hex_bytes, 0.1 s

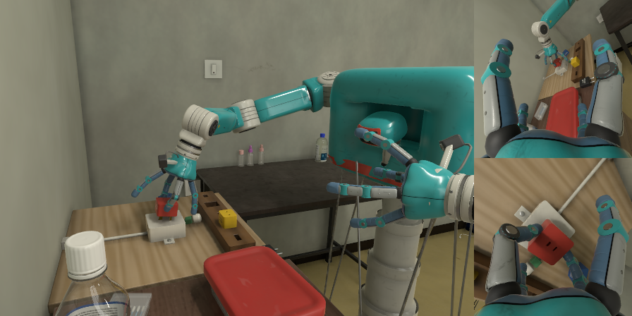R -171 306 748, -40 91 -14, -35 -1 94, 42, tips 0 -28 122, 76 0 121, 0 27 122, -76 0 121. L 195 159 494, -68 7 73, 73 3 68, 126, tips 0 73 123, 73 0 123, 0 -73 123, -73 0 123. Base. Camera 383, 0 25 97, 100 -1 0

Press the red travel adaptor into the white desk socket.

8048058018007E37FFC81800800800800800800800800800800800800800800800800800800000800800800800800800800800800800800800800800800
